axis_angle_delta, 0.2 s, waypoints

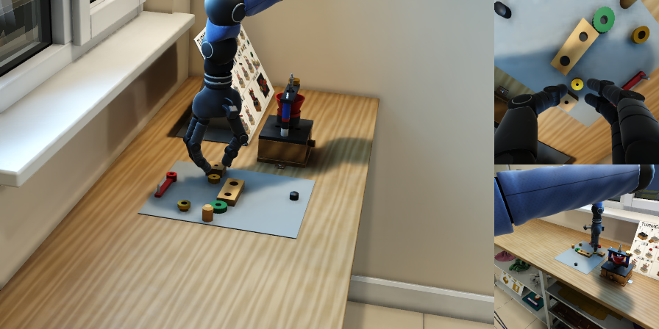R 856 -38 62, -1 0 -100, 72 69 -1, 31, tips 0 -28 177, 15 27 178, -15 26 178. Base. Camera 261 1483 814, 29 -86 -42, -94 -35 6

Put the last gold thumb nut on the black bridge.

position: 0.0 -0.1 -1.4; rotation: -0.90 -0.43 -0.11 0.2; gripper: 3.2; thumb: 0.0 0.0 0.0; index: 0.0 0.0 0.0; middle: 0.0 0.1 0.1
base: 0.0 0.0 0.0
